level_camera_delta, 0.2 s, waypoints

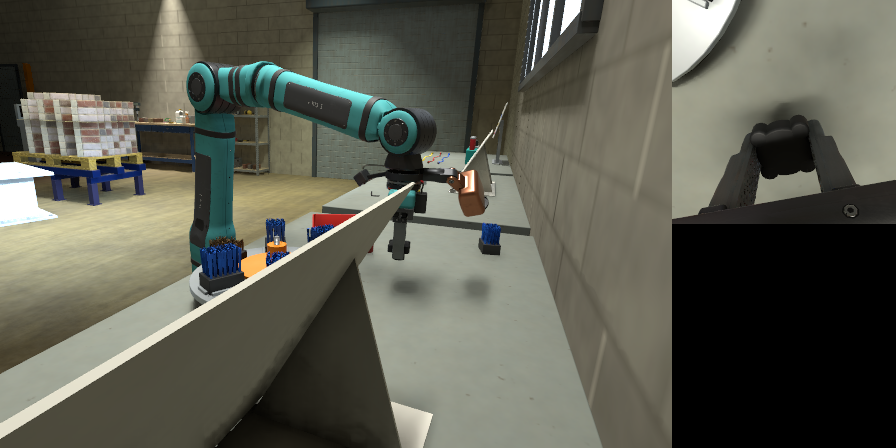R 129 254 763, -1 100 0, 21 0 98, 38. Camera 331, 1 26 97, 100 -2 0

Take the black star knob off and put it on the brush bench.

R501541500500500499489
